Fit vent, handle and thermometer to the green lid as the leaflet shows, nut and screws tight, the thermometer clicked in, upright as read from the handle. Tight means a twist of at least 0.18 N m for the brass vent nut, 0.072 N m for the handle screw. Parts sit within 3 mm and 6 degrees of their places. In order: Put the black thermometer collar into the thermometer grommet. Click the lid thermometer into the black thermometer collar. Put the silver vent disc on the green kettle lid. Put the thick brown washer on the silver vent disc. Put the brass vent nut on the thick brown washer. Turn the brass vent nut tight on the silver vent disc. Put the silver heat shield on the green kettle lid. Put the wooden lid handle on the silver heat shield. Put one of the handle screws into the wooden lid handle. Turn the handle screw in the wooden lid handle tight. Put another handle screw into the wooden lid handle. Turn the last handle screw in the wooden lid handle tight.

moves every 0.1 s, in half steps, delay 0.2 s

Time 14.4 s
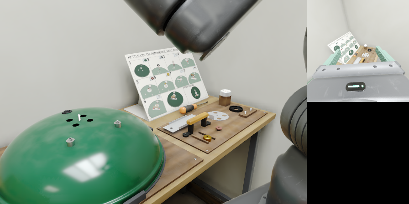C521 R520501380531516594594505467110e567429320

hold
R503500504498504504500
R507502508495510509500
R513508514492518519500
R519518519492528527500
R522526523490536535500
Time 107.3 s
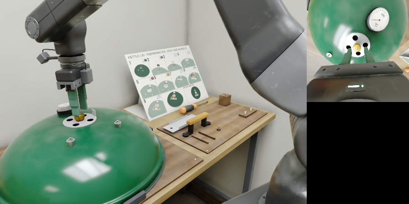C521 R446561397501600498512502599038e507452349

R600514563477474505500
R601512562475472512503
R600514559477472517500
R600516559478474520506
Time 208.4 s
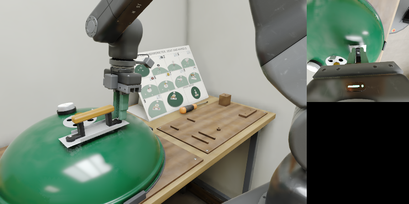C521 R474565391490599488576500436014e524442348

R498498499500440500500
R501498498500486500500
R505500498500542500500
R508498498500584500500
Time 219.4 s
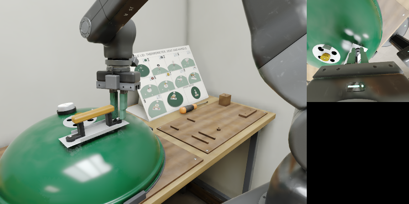C521 R473565391496599485598500479014e522443350

R506498497500540500500
R508500498500582500500
R507500495500600500500
R507500495500604500500
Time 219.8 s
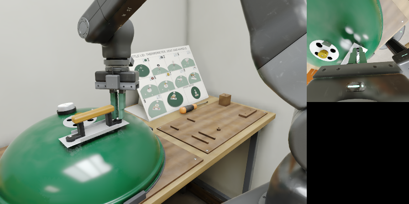C521 R474565391496599485596500473008e521444350

R506500494500604500500
R505500496501602498500
R503500495500602500500
R501500494500596500510
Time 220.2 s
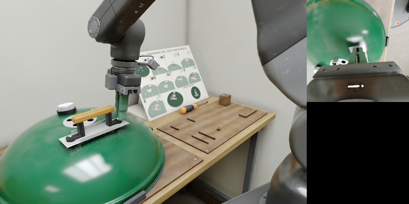C521 R475565390486599493548500413008e526441347

R501500498500558500506
R500498500500512500500
R500500504500460500500
R500500504498418499500
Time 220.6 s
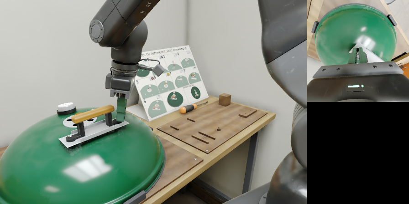C521 R475565389484599501496500400008e528439343

R500500504498400499500
R500498504499396502500
R498498504499396502500
R496498503500398500500
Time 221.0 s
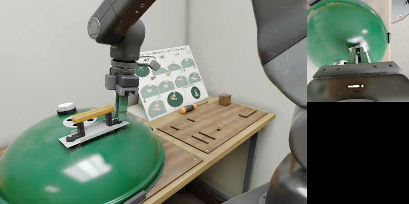C521 R475565391487599492554500416014e526441346

R496498503500398500500
R497500501500404500486
R498498499500440500500
R501498498499486502500
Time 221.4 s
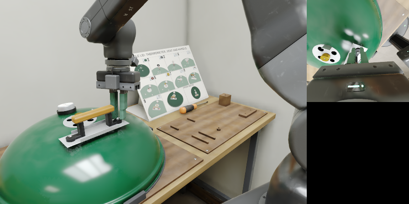C521 R474565391497599485598500478014e522443350

R505498498499542502500
R508498498502584501500
R507498495500600500500
R507498495500602500500
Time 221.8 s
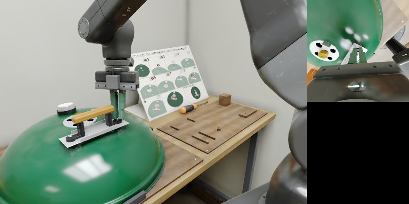C521 R474565391496599485596500473008e521444350

R506498494500602500500
R506498494500602500500
R503498495498604499500
R501498494498596499510
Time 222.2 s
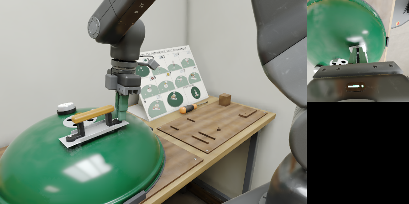C521 R475565390486599493549501413008e526441347

R501498498500558500506
R500498500499520502500
hold
hold
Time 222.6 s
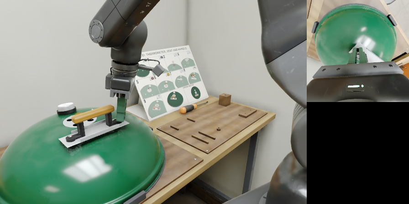C521 R475565389485599501495500400011e527439343

hold
hold
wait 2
R502500501500456500500
R500500504500412500500
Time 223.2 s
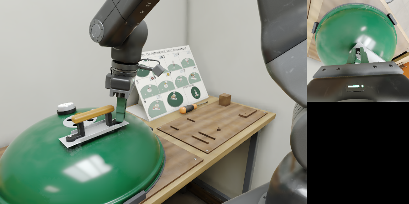C521 R475565390484599501495500400014e528439343

R499500506500398500500
R500498504500398500500
R498498504500398500500
R496500503500398500500
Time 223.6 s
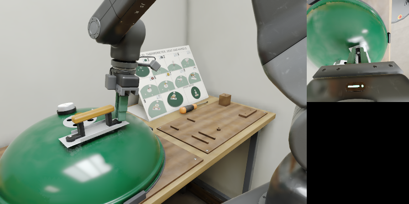C521 R474565391487599491554500416014e526441346

R496498503500396500500
R497498501499404502487
R500498500499440502500
R501500498500486500500
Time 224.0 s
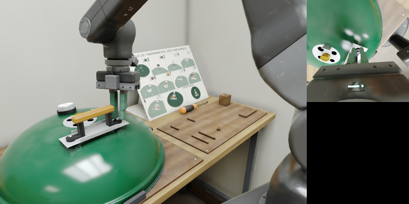C521 R473565391497599485598500479014e522444350

R504500497502542501500
R508500498502584501500
R507500495500600500500
R507500495500604500500
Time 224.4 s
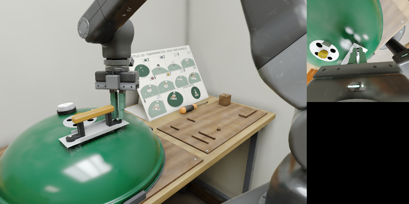C521 R474565391496599485596500473008e521444350

R506500494500604500500
R504500493500602500500
R503500495498602499500
R501500494498594499510
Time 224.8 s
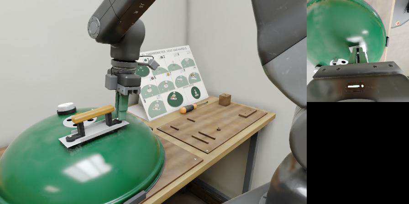C521 R475565390486599493548501412008e526441347

R501500498500558500507
R500500500500514500500
R500500504500460500500
R499500506500416500500
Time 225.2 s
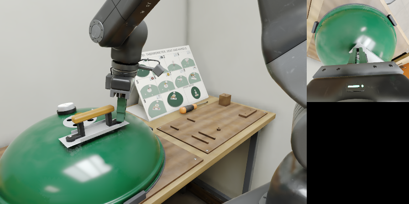C521 R475565389485599501496500400008e527439343

R500498504497400501500
R498498504499398502500
R498498504500396500500
R498500504500396500500
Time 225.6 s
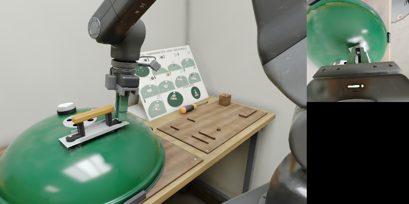C521 R475565390487599491554500416015e526441346

R496500503500398500500
R497498501500404500486
R498498499500440500500
R500498500499488502500
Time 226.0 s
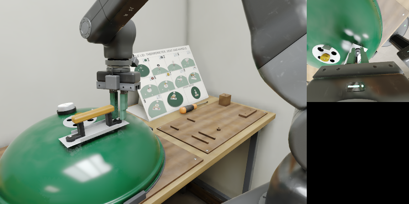C521 R474565391497599485598500478015e522444350

R505500498502542501500
R508498498502582501500
R506498497500600500500
R507498495500604500500
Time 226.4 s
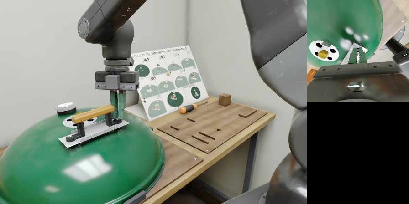C521 R474565391496599485596500473008e521444350

R506498494500604500500
R505500496500602500500
R503500495500602500500
R503498495500596500510
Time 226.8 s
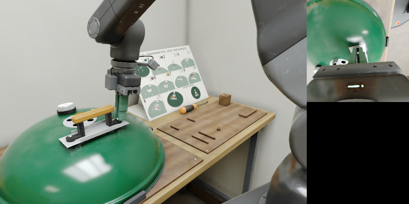C521 R475565390486599493548500412008e525441347

R501498498500558500507
R500498500499512502500
R501500503497460501500
R503500504498418499500
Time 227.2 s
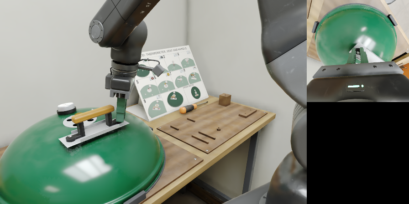C521 R475565389484599501496501400017e527439343

R500500504500400500500
R498498504500396500500
R498498504500396500500
R496500503500398500500
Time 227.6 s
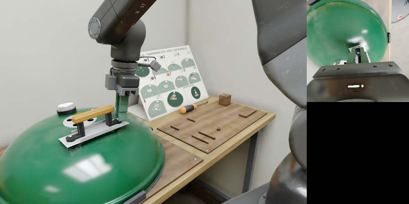C521 R475565390487599492554500416015e526441346

R496498503499398502500
R497498501499404502486
R500498500500440500500
R501500498500486500500
